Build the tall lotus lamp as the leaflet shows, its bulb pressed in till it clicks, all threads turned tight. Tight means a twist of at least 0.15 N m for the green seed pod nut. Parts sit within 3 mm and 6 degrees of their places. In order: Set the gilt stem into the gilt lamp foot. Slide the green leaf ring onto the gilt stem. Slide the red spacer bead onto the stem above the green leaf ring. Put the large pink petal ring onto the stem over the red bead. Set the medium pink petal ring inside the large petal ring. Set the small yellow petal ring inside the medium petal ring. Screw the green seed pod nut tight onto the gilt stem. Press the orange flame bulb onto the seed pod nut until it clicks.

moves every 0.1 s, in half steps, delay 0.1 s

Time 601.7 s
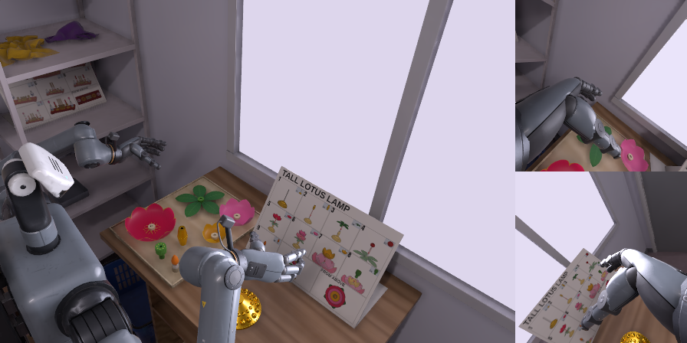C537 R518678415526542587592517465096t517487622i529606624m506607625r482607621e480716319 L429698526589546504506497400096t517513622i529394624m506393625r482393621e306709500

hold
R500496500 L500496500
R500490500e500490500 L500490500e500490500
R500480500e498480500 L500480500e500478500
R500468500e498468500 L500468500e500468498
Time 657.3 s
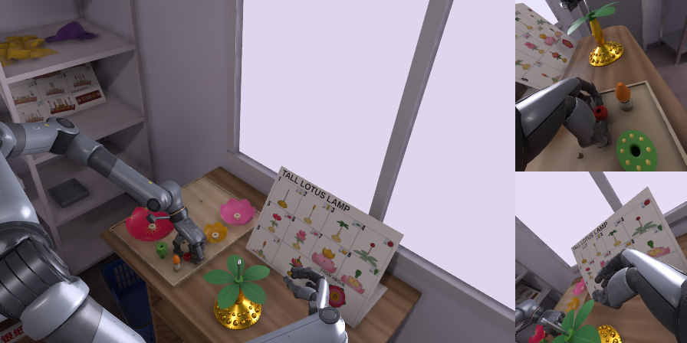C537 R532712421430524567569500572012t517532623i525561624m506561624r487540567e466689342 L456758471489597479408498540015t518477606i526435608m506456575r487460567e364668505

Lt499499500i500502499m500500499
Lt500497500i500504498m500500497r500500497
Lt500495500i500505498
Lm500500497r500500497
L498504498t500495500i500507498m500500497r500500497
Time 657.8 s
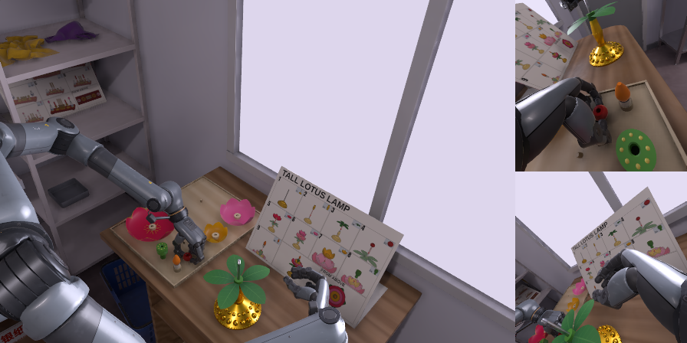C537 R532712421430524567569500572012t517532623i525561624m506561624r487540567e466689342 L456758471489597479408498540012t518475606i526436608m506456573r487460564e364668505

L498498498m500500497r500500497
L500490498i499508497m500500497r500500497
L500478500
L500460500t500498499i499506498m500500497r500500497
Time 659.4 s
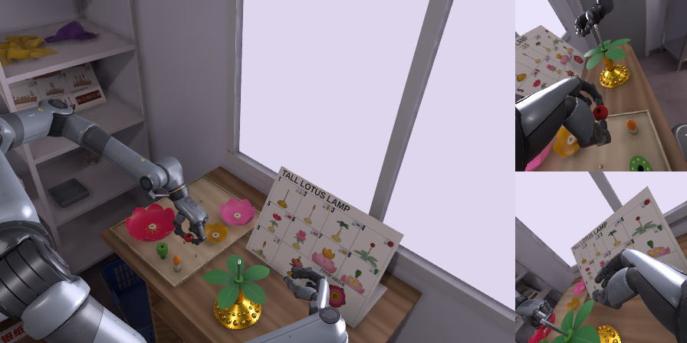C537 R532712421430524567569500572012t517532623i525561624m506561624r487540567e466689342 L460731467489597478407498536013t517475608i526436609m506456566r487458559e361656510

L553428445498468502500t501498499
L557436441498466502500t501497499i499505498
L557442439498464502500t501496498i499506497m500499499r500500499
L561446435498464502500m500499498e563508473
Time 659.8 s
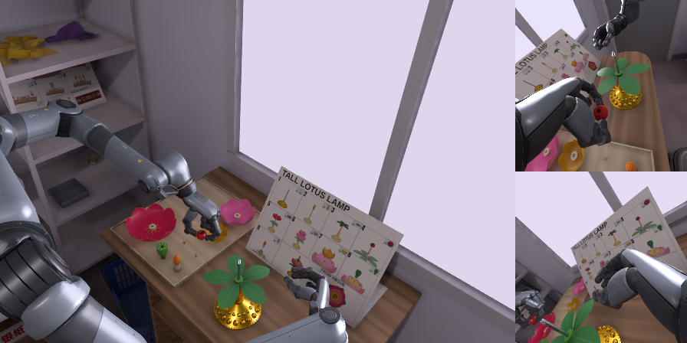C537 R532712421430524567569500572012t517532623i525561624m506561624r487540567e466689342 L472716455493597476401496513012t518475608i526436609m506456566r487458559e368655509

L561450433498464502500t501496498i499507497r500499498e570506467
L564454431498464502500t501496498i499508497e578504458
L566460431498468502500
L563472433500476500500
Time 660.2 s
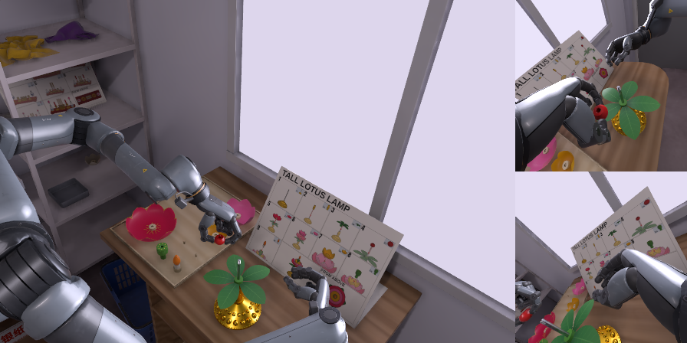C537 R532712421430524567569500572012t517532623i525561624m506561624r487540567e466689342 L485706441497596473401494487012t518474607i526436609m506455564r486457557e383657501

L557486439500482500500
L538506458
L521520477
L508518492i500506497
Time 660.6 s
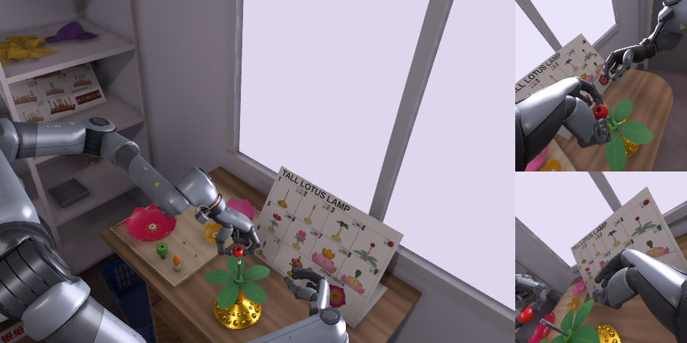C537 R532712421430524568570500572012t517532623i525561624m506561624r487540567e466689342 L496704429500596474403493476012t518474607i526436609m506455564r486457556e397658490

Lt500500499i499504498
Lm500500501r500501501
Lm500501502r500501502
hold
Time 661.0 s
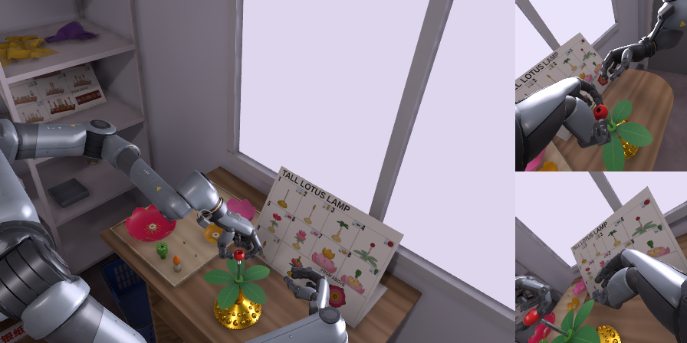C537 R532712421430524567569500572012t517532623i525561624m506561624r487540567e466689342 L497706429500596473403493476013t518475607i526435609m506455564r486458557e398659489

L500506502504500502500
L500512502508498502500
L500512500
L500510500502500500500
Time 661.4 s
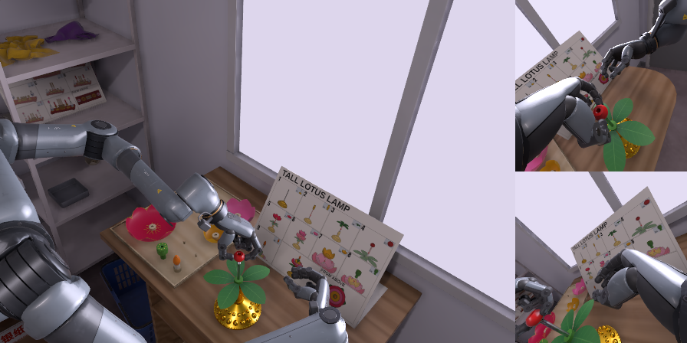C537 R532712421430524567569500572012t517532623i525561624m506561624r487540567e466689342 L497708429499597477403493476012t518475607i526436609m506456566r487458558e399659488

L500510502
L500510500
hold
hold
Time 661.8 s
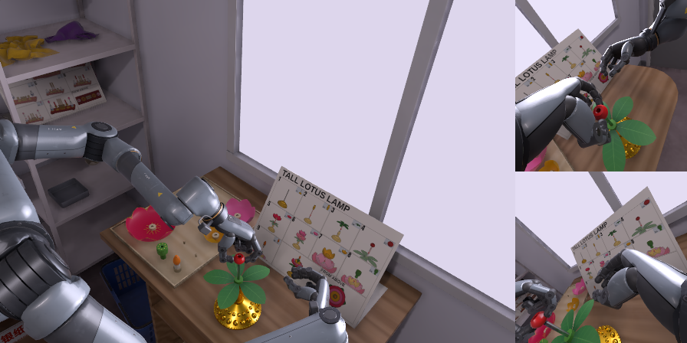C537 R532712421430524567569500572012t517532623i525561624m506561624r487540567e466689342 L497710429499597477403493476012t518475607i526436609m506456566r487458558e399659487

hold
L498512502
L498526502e500504498
L500542500
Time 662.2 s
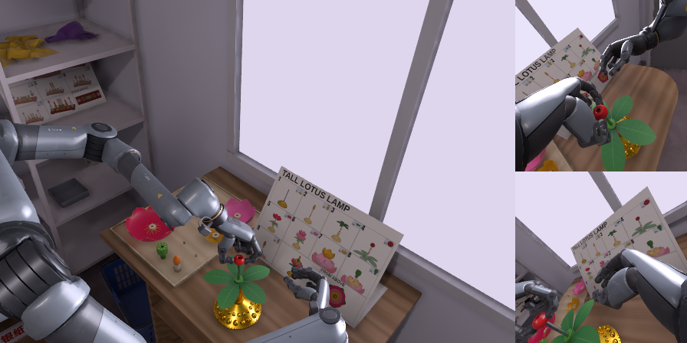C537 R532712421430524567569500572012t517532623i525561624m506561624r487540567e466689342 L497712429499597477403493476012t518475607i526436609m506456566r487458558e399660487

L500552500
L498554500
L500548500500500500500
L500538500
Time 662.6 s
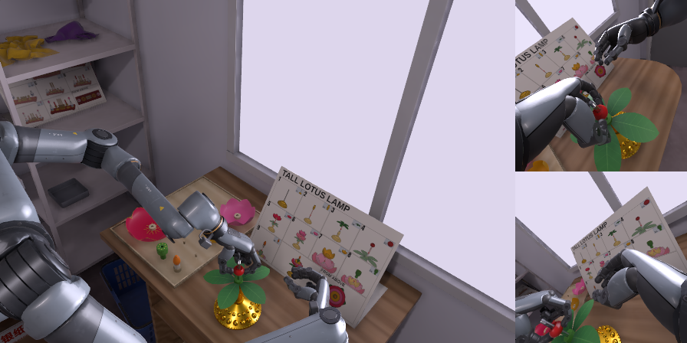C537 R532712421430524567569500572012t517532623i525561624m506561624r487540567e466689342 L497722429499597477403493476012t518475607i526436609m506456566r487458558e398664486

L498524500i500503499m500500501r500500501
L498512500t500499500i500501500m500500501r500500501
Lt500501500i500499500m500500499r500500499
L500500502t500502500i500499500m500500499r500500499
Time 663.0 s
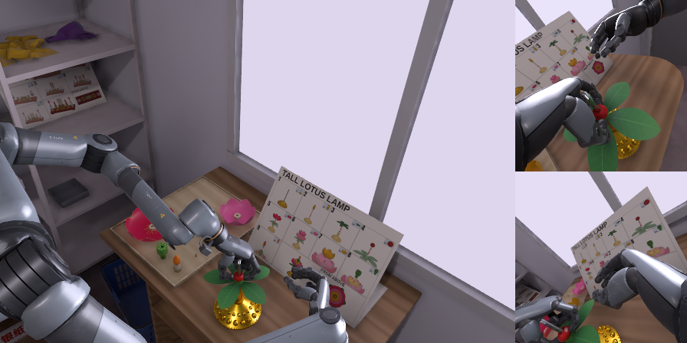C537 R532712421430524567569500572012t517532623i525561624m506561624r487540567e466689342 L497727429499597477403493476012t518475607i526435609m506456567r487458559e398667484

Lt500503500i500498500
Lt500503500i500498500
Lt500506500i501493500m500500502r500500502
Lt500504500i501493500m500500505r500501505
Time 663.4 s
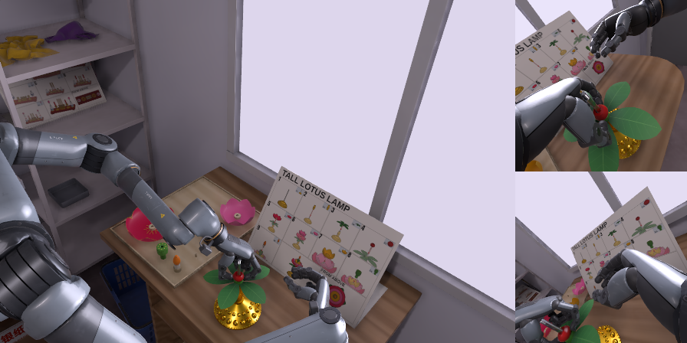C537 R532712421430524567569500572012t517532623i525561624m506561624r487540567e466689342 L497727430499597477403493476017t518478607i526433609m506456566r487458558e398667484

Lm500500506r500502506
Lm500500506r500501505
Lm500500504r500501504
Lm500500503
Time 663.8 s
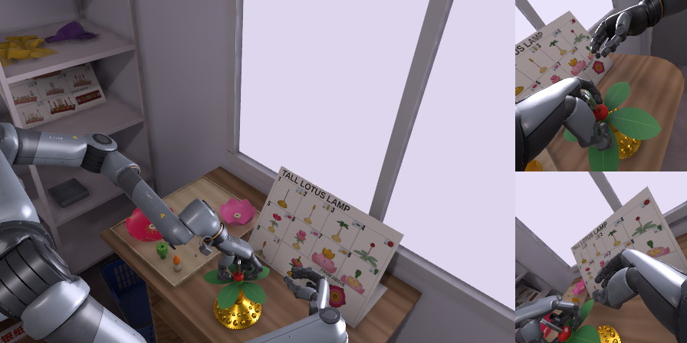C537 R532712421430524567569500572012t517532623i525561624m506561624r487540567e466689342 L497727430499597477403493476024t517481607i526426609m506456572r487460564e398667484

hold
hold
L500480504
L498456510t500498501i500502500
L491436524t500498500i500502499e492466532
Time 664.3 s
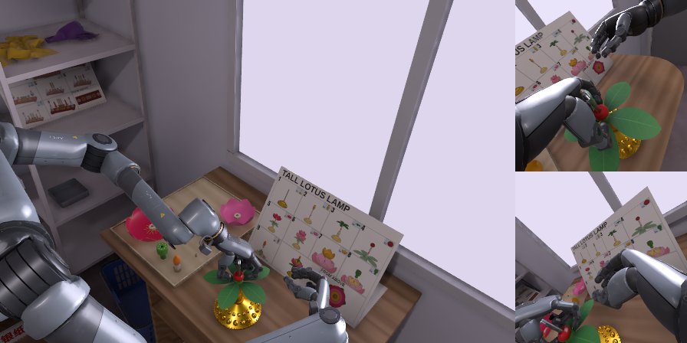C537 R532712421430524567569500572012t517532623i525561624m506561624r487540567e466689342 L497725430499597477403493476024t517481607i526426609m506456574r487460566e398666485

L476430539i500501500e480460545
L453446556500494500500t500498500i500502500e457472556
L430472569502486502500t499500500i500500501
L420490574502480502500
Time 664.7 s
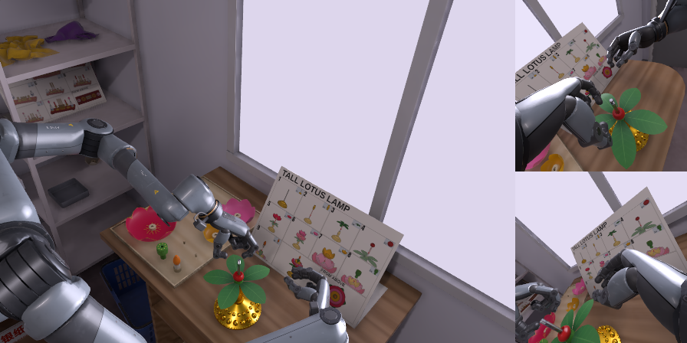C537 R532712421430524567569500572012t517532623i525561624m506561624r487540567e466689342 L492712438500597477404494474021t518479607i526428609m506456574r487460566e392659494

L418498574502476500500i500499500
L418506572504472500500e418504540
L416510572504468502500t501500500e418498536
L416514570504466502500e419500528
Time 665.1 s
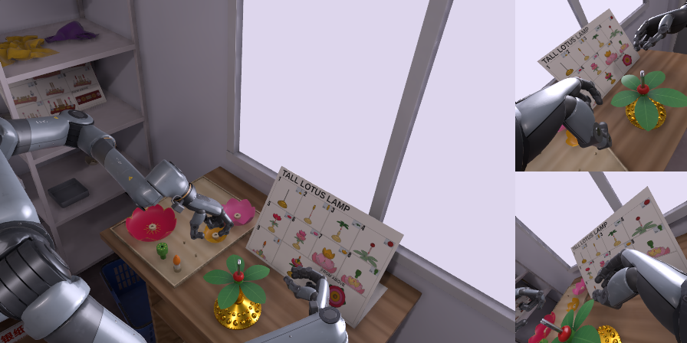C537 R532712421430524567569500572012t517532623i525561624m506561624r487540567e466689342 L475711454504598479410494457021t517480607i526428609m506456574r487460566e375660505

L416518570504466502500e417500522
L416518572504464500500e417498516
L416520572504464500500e419496512
L416522570504466502500e422496506
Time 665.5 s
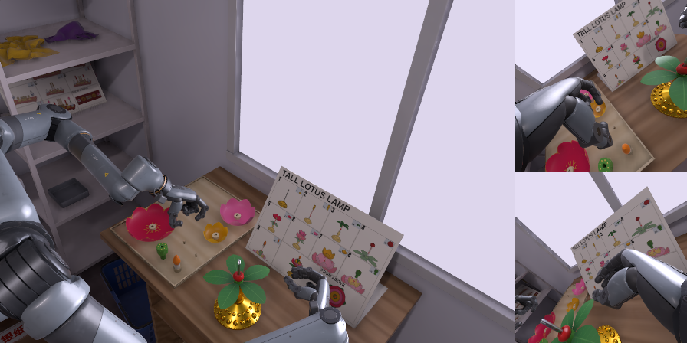C537 R532712421430524567569500572012t517532623i525561624m506561624r487540567e466689342 L457714469508598484424496435021t518479607i526428609m506456574r487460566e356660510

L419524568504466502500e424488504
L419526568506466502500
L419530568506468500500
L421532566504470500500
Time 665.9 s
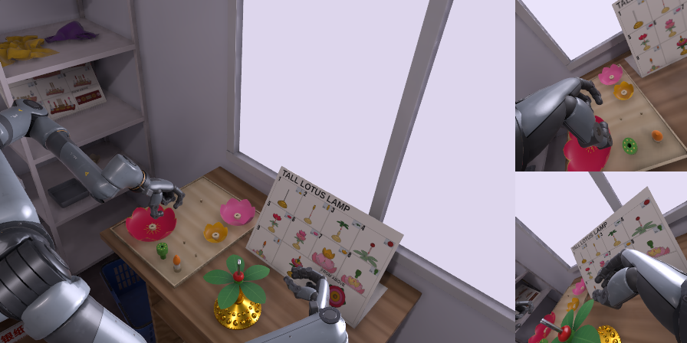C537 R532712421430524567569500572012t517532623i525561624m506561624r487540567e466689342 L439719485511599489443498418021t518479607i526428609m506456574r487460566e339657511

L423536566502474500500e434476491
L429544565502480500500e444476489
L435552559502484502500e454480490
L456554540
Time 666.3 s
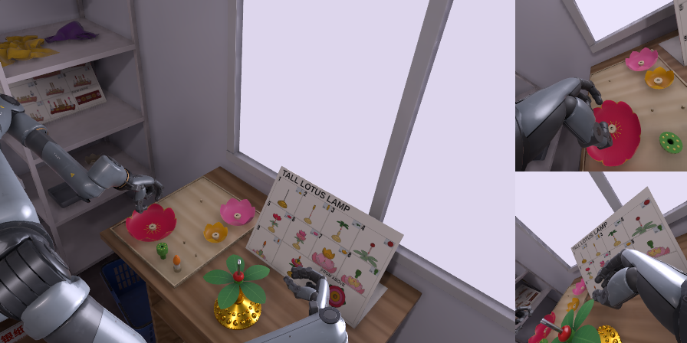C537 R532712421430524567569500572012t517532623i525561624m506561624r487540567e466689342 L423727499513599494460500408021t518479607i526428609m506456574r487460566e324653509

L479548521
L494530508
hold
hold
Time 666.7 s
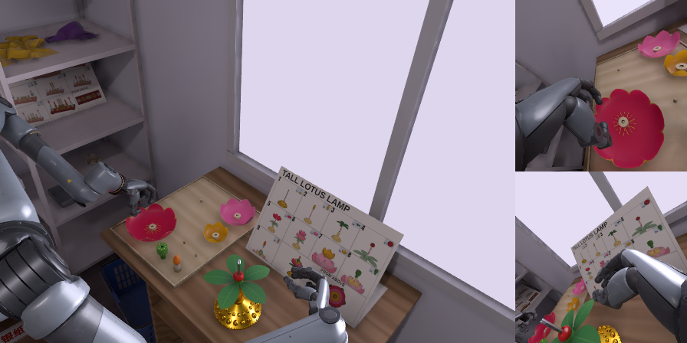C537 R532712421430524567569500572012t517532623i525561624m506561624r487540567e466689342 L416736505513599495463500407021t518479607i526428609m506456574r487460566e321653508

hold
L506518496
L514538493
L518556493
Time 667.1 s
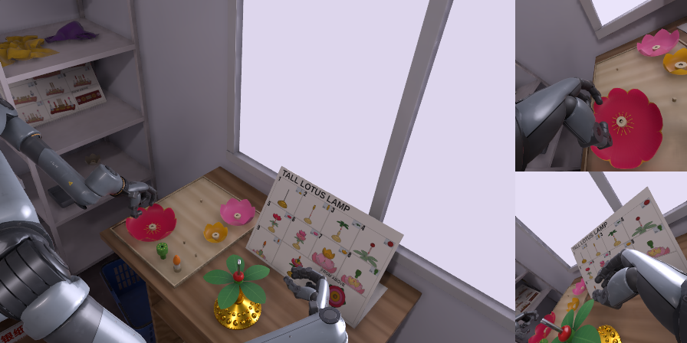C537 R532712421430524567569500572012t517532623i525561624m506561624r487540567e466689342 L417739504513599495463500407021t518479607i526428609m506456574r487460566e321655507

L516564493
L512560495e522538493
L506552496e518530493
L502540498e512524493
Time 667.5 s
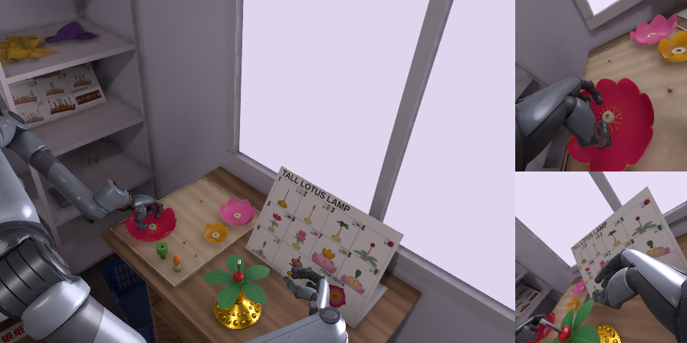C537 R532712421430524567570500572012t517532623i525561624m506561624r487540567e466689342 L421752503512599495463500407021t518479607i526428609m506456574r487460566e326664506

L500528500e506516494
L500514500
hold
Lt500496501i500505501
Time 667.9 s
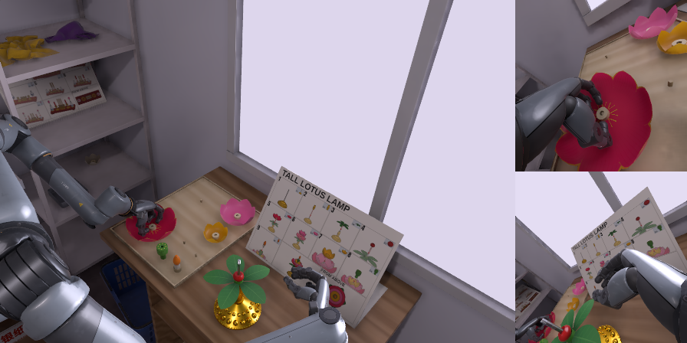C537 R532712421430524567569500572012t517532623i525561624m506561624r487540567e466689342 L421756503513599495463500407020t518479607i526428609m506456574r487460566e328668505

hold
L498506500
Lt500497501i500505500
Li499505500
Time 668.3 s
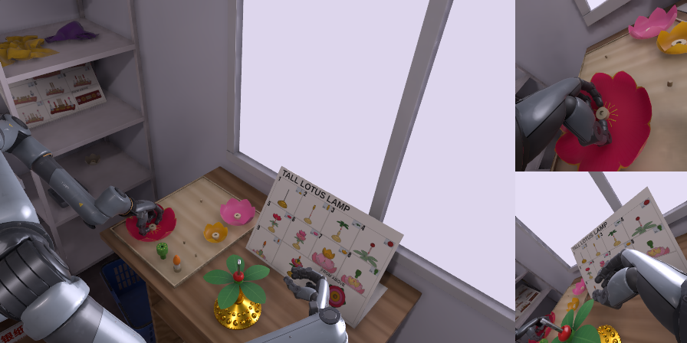C537 R532712421430524567569500572012t517532623i525561624m506561624r487540567e466689342 L421756503513599495463500407014t518476607i526433609m506456574r487460566e328668505

Li499505500
Lt499498500i499505500
Lt499501500i500501499
Lt500498499i500503498m500500499r500499499
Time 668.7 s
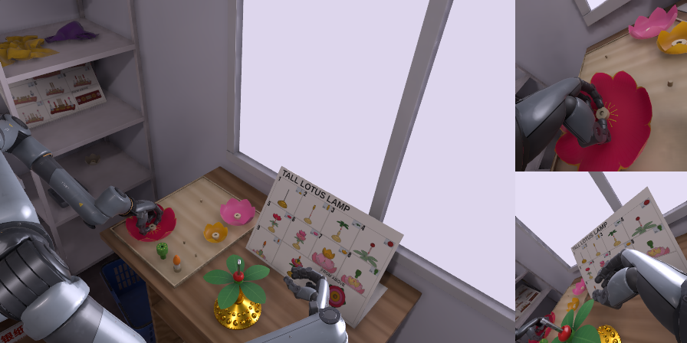C537 R532712421430524567569500572012t517532623i525561624m506561624r487540567e466689342 L421756503513599495463500407010t518473607i525438609m506456574r487460566e328668505

Lt501496499i500505497m500500497r500500497
Lt501495499
L498500500t500494499i499507498m500500497r500500497
L498496500m500500497r500500497
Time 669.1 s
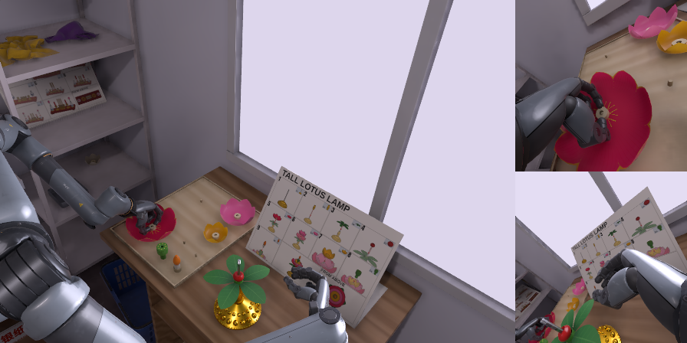C537 R532712421430524567569500572012t517532623i525561624m506561624r487540567e466689342 L421756503513599495463500407008t518472607i525438608m506456572r487460564e328668505

L500490500m500500497r500500497
L500484500t501497499i500505498m500500497r500500497
L498476500t501499499i500503498m500500497r500500497
L498468500m500500497r500499498
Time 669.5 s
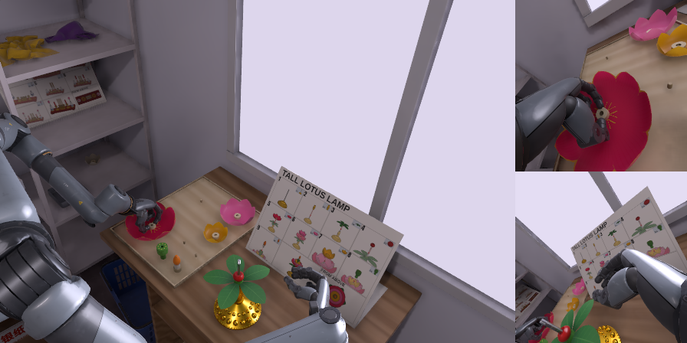C537 R532712421430524567569500572012t517532623i525561624m506561624r487540567e466689342 L421754503513599495463500407008t517472607i525439609m506456568r487460560e328667505

L500460500
L502452500r500499500
L500446500e494468510
L500454500e496470510
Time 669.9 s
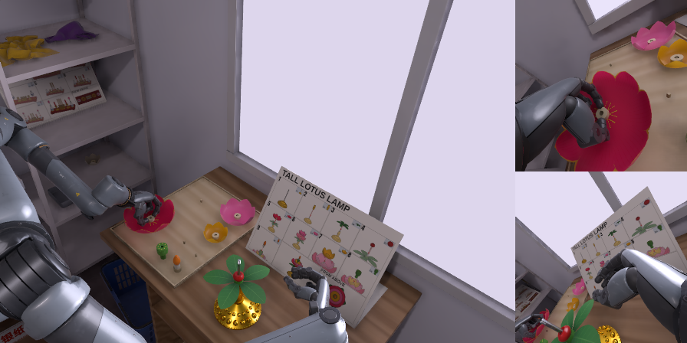C537 R532712421430524567569500572012t517532623i525561624m506561624r487540567e466689342 L421745503513599495463500407008t517472607i525438609m506456566r487459559e326663506

L500478500
hold
hold
L508474492
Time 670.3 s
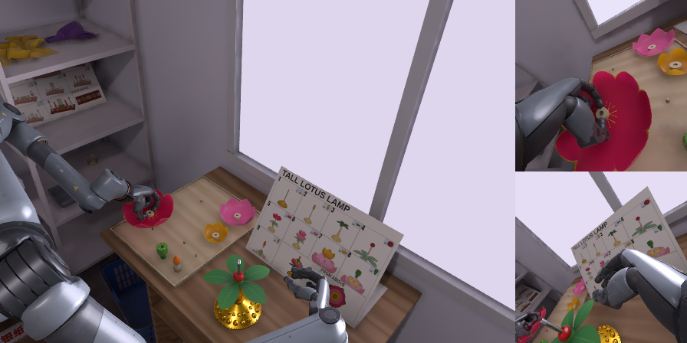C537 R532712421430524567569500572012t517532623i525561624m506561624r487540567e466689342 L421741503513599495463500407008t517472607i525438609m506456566r487459559e325659508

L519446481
L538434464500502500500
L555436447500506500500
L565440437500510502500e568514509
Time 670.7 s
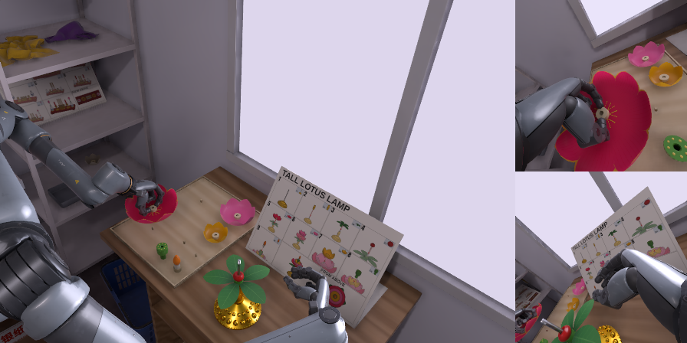C537 R532712421430524567569500572012t517532623i525561624m506561624r487540567e466689342 L426729498513599495462500407008t517472607i525438609m506456566r487459559e328658509

L571446433500514502500e578514508
L574452432500516502500e584516502
L574456430500518502500t502499499m500500501e586518496
L574460428498520502500e588512492
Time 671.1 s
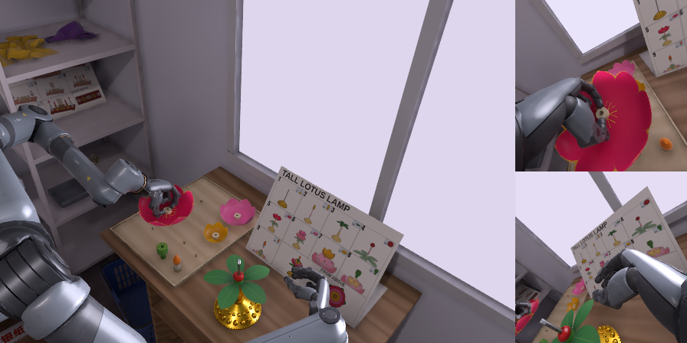C537 R532712421430524567570500572012t517532623i525561624m506561624r487540567e466689342 L442718483511599493453499412008t517472607i525438609m506456566r487459559e344662510

L576462428498520502500e593508487
L576464428498520502500e593504481
L576466426500520502500e591500477
L576468426500520500500e590496470
